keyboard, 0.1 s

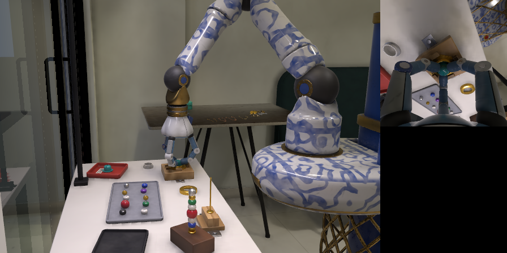R -36 353 1053, 0 100 1, 62 1 -78, 16, tips 0 -16 131, 14 8 132, -14 8 131. Base. Camera 385, 0 22 98, 100 0 0

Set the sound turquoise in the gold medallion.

> x15 thumb 0 -5 2 index 5 4 4 middle -6 4 4
